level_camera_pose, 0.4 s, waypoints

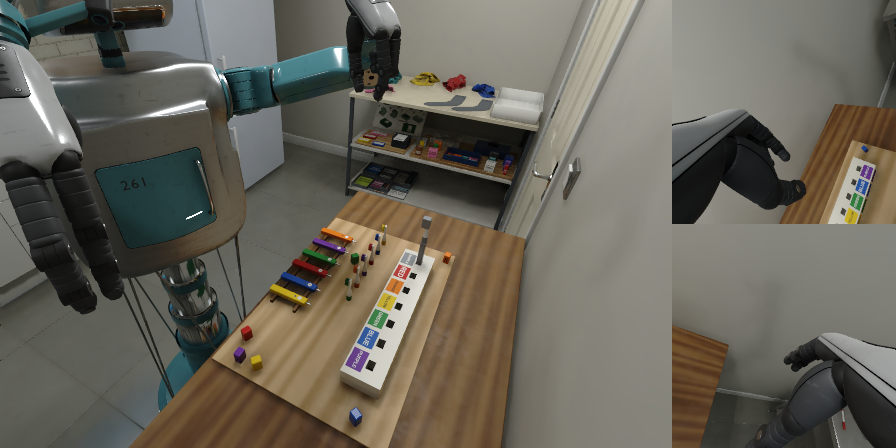R -187 178 206, 0 100 0, 58 0 -82, 96, tips 15 -12 123, 21 106 124, 4 106 125. L 55 152 548, 0 100 0, -57 0 82, 17, tips 15 -24 124, 15 -70 125, 6 -44 75. Base. Camera 732, 2 61 80, 100 -3 0
R453544301500600500558500418096t500500500i500500500m500500500 L514538387500600500443500582017t500500500i500500500m500500500 B500500500

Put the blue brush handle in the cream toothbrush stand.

L509569383485597520481478596017m501500499
